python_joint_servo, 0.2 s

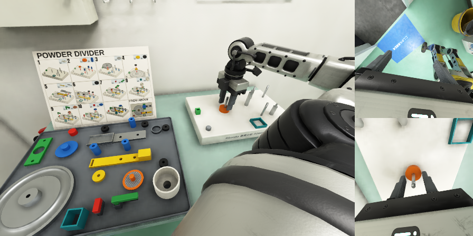R joints 99 108 -97 107 -92 92 -65, 268 -537 85, 0 0 -100, -90 43 0, 43. L joints 73 117 -54 128 -71 101 -165, 215 440 198, 0 0 -100, 0 -100 0, 110. Torso joints 443. Base. Head -47 42. Camera 97 -61 423, 51 -55 -67, -73 -68 0
right.servo_j([1.735, 1.877, -1.701, 1.860, -1.611, 1.610, -1.140])
right.gripper.move(0.043)
left.servo_j([1.265, 2.041, -0.938, 2.229, -1.240, 1.763, -2.878])
left.gripper.move(0.110)
torso.move(0.443)
base.move(0.000, 0.000, 0.000)
head.move(-0.823, 0.732)

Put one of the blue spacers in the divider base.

right.servo_j([1.739, 1.848, -1.650, 1.902, -1.588, 1.666, -1.071])
right.gripper.move(0.042)
